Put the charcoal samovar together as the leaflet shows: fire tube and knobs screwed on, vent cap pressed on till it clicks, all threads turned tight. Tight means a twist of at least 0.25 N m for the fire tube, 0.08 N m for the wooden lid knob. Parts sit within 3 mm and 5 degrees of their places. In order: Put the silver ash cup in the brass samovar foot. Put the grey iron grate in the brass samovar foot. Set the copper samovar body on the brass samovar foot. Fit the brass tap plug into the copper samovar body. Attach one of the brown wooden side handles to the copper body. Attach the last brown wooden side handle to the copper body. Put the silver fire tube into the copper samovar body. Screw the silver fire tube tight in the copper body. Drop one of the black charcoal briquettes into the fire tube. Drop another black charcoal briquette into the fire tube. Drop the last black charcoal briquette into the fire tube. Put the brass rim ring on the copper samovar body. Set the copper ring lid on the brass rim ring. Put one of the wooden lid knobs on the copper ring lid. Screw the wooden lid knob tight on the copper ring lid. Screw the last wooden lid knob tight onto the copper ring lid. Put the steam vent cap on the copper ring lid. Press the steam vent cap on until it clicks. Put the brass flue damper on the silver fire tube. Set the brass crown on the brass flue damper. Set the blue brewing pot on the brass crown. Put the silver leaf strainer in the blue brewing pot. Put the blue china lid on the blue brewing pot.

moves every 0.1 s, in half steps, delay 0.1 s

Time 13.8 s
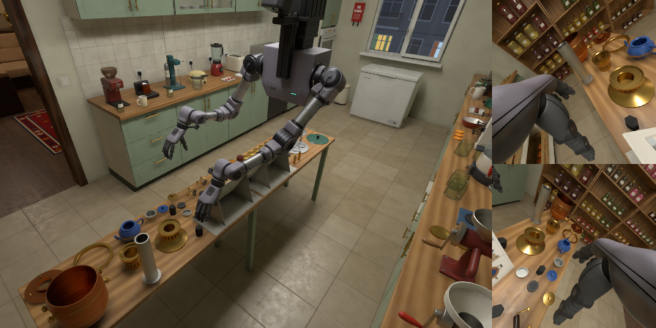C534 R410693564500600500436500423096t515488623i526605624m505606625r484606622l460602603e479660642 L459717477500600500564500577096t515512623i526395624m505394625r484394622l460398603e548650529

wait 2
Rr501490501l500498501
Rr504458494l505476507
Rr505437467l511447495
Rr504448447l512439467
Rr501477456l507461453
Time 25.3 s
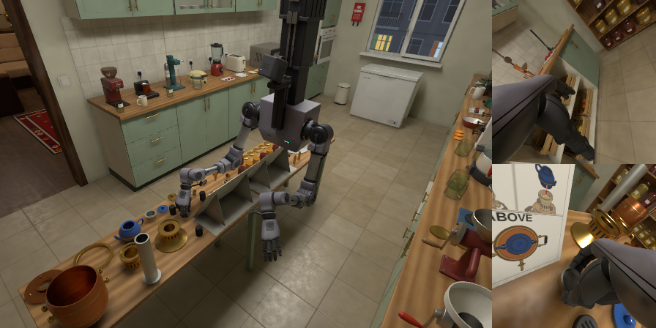C534 R422773531500600500483500401044t515517624i523576625m505576625r489540564l473538558e484731607 L531744444517597481512517598096t515512623i526395624m505394625r484394622l460398603e587732524

R500494500r500500497l500500498
R500484498l500500498
R499470496r500500497l500500498
R498458489
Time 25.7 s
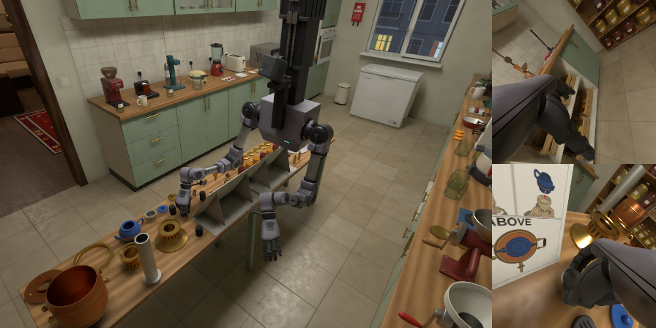C534 R422770531500600500483500401044t515517624i523575625m505576625r489540561l473538555e484731606 L531744444517597481512517598096t515512623i526395624m505394625r484394622l460398603e587732524

R494446477r500501497l500501498
R492438464
R488432449500498500500
R487428437r500501498l500501498
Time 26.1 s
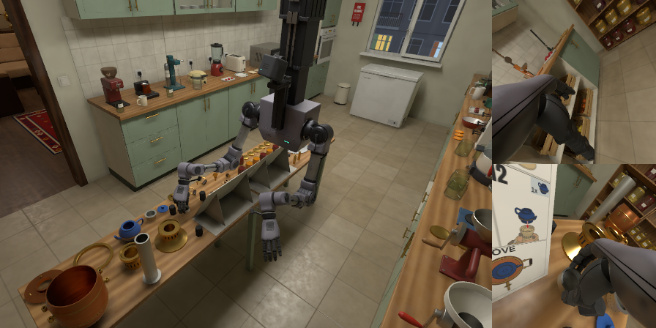C534 R420757523500600500484500401044t515517624i523575625m505576625r488541558l473539553e481727598 L531744444517597481512517598096t515512623i526395624m505394625r484394622l460398603e587732524

R488430431500498500500
R486432429
R484444428
R482460426r500501500l500501499
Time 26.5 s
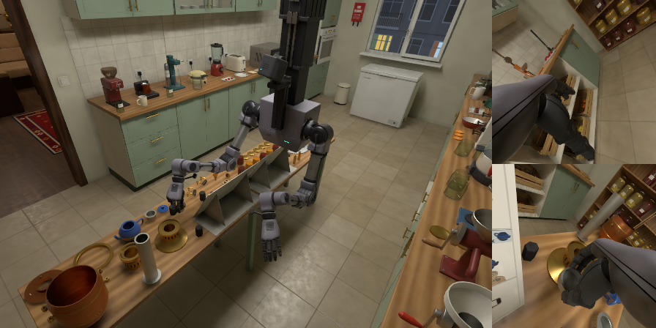C534 R417743508500600500485500401044t515517624i523575625m505576625r488542556l472539552e476718581 L531744444517597481512517598096t515512623i526395624m505394625r484394622l460398603e587732524

R477482423
R473500420
R474514427
R476520437500502502500
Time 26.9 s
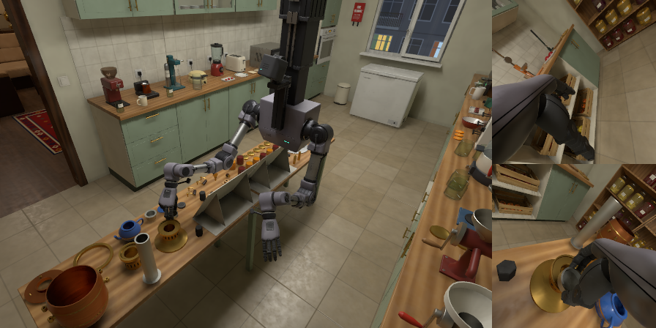C534 R412742491501600500485501401044t515517624i523575625m505576625r488543556l472540551e472704568 L531744444517597481512518598096t515512623i526395624m505394625r484394622l460398603e587732524

R483520456
R490512474
R494506489
hold
